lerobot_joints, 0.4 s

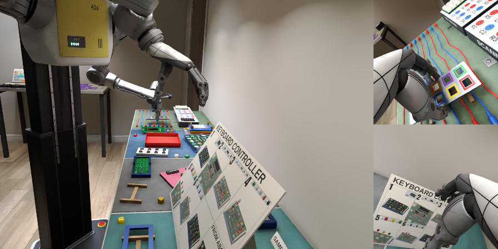R joints 84 58 -82 106 -119 51 -125, 622 -97 355, 5 3 -100, 91 41 6, 104, tips 9 -10 133, 25 112 135, 7 113 135, -11 113 131. L joints -48 15 23 110 -5 -83 108, -25 635 46, -1 2 -100, 65 -76 -2, 54, tips 13 -15 134, 26 -85 135, 7 -86 135, -11 -44 64. Torso joints 905. Base. Camera 981 -641 480, -50 82 -28, 84 53 6
{"right_j1.pos": 83.8, "right_j2.pos": 58.0, "right_j3.pos": -82.5, "right_j4.pos": 106.0, "right_j5.pos": -118.7, "right_j6.pos": 50.9, "right_j7.pos": -125.1, "right_grip.pos": 100, "right_thumb_x.pos": 8.8, "right_thumb_y.pos": -10.0, "right_thumb_z.pos": 133.1, "right_index_x.pos": 24.9, "right_index_y.pos": 112.2, "right_index_z.pos": 134.9, "right_middle_x.pos": 6.5, "right_middle_y.pos": 112.7, "right_middle_z.pos": 135.3, "right_ring_x.pos": -11.4, "right_ring_y.pos": 113.1, "right_ring_z.pos": 131.3, "left_j1.pos": -47.5, "left_j2.pos": 14.9, "left_j3.pos": 23.0, "left_j4.pos": 110.3, "left_j5.pos": -4.7, "left_j6.pos": -83.0, "left_j7.pos": 108.2, "left_grip.pos": 52, "left_thumb_x.pos": 12.7, "left_thumb_y.pos": -15.0, "left_thumb_z.pos": 134.2, "left_index_x.pos": 25.9, "left_index_y.pos": -84.9, "left_index_z.pos": 135.4, "left_middle_x.pos": 6.5, "left_middle_y.pos": -85.8, "left_middle_z.pos": 135.0, "left_ring_x.pos": -11.1, "left_ring_y.pos": -44.2, "left_ring_z.pos": 63.8, "t1.pos": 904.6, "forward.pos": 0.0, "left.pos": 0.0, "turn_left.pos": 0.0}

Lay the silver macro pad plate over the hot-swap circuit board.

{"right_j1.pos": 83.8, "right_j2.pos": 58.0, "right_j3.pos": -82.5, "right_j4.pos": 106.0, "right_j5.pos": -118.7, "right_j6.pos": 50.9, "right_j7.pos": -125.1, "right_grip.pos": 100, "right_thumb_x.pos": 8.8, "right_thumb_y.pos": -9.9, "right_thumb_z.pos": 133.1, "right_index_x.pos": 24.9, "right_index_y.pos": 112.2, "right_index_z.pos": 134.9, "right_middle_x.pos": 6.5, "right_middle_y.pos": 112.7, "right_middle_z.pos": 135.4, "right_ring_x.pos": -11.4, "right_ring_y.pos": 113.1, "right_ring_z.pos": 131.4, "left_j1.pos": -50.4, "left_j2.pos": 16.1, "left_j3.pos": 24.7, "left_j4.pos": 118.8, "left_j5.pos": -3.9, "left_j6.pos": -89.6, "left_j7.pos": 106.7, "left_grip.pos": 38, "left_thumb_x.pos": 12.7, "left_thumb_y.pos": -23.0, "left_thumb_z.pos": 133.2, "left_index_x.pos": 25.4, "left_index_y.pos": -80.7, "left_index_z.pos": 135.3, "left_middle_x.pos": 6.5, "left_middle_y.pos": -82.3, "left_middle_z.pos": 134.4, "left_ring_x.pos": -11.1, "left_ring_y.pos": -45.2, "left_ring_z.pos": 61.8, "t1.pos": 904.7, "forward.pos": 0.0, "left.pos": -0.2, "turn_left.pos": 0.0}
